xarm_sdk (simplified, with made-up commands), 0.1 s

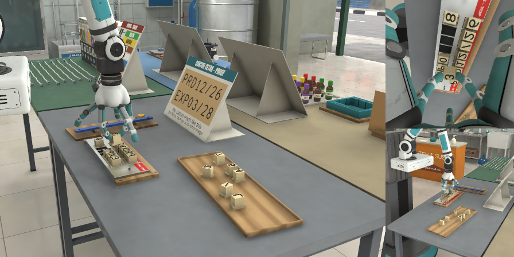R 382 134 96, -1 0 -100, 83 -56 -1, 155, tips 0 -119 127, 112 -36 129, 12 16 148, -69 95 130, -20 -7 149. Base. Camera 197 -1053 530, 33 88 -34, 94 -34 0
arm.set_servo_cartesian([382.2, 134.2, 95.5, -179.5, 0.4, 55.9])
arm.set_gripper_position(832)
arm.move_thumb(0.0, -118.8, 126.9)
arm.move_index(111.8, -36.2, 129.2)
arm.move_middle(12.0, 16.3, 147.6)
arm.move_ring(-68.7, 94.8, 129.5)
arm.move_little(-20.4, -6.7, 148.6)
base.move(0.0, 0.0, 0.0)

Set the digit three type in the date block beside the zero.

arm.set_servo_cartesian([362.5, 162.3, 89.7, -178.4, 0.3, 46.9])
arm.set_gripper_position(826)
arm.move_thumb(0.0, -118.7, 126.5)
arm.move_index(111.5, -36.4, 129.5)
arm.move_middle(10.4, 14.8, 146.9)
arm.move_ring(-68.2, 94.3, 130.3)
arm.move_little(-18.6, -5.9, 147.3)
